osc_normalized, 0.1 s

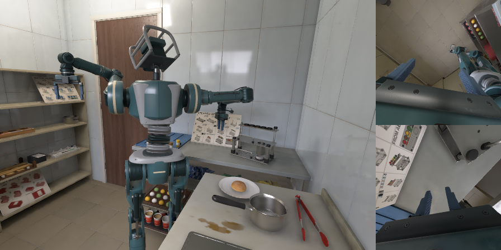R 267 -515 190, 0 0 -100, -98 -18 0, 34. L 154 472 425, 0 0 -100, 0 -100 0, 110. Base. Camera -1030 92 519, 94 -25 -22, -25 -97 3

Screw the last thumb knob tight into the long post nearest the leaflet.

[0.075, 0.101, -0.046, -0.003, -0.006, 0.103, 0.38, 0.000, 0.000, 0.000, 0.000, 0.000, 0.000, -1.00, 0.000, 0.000, 0.000]
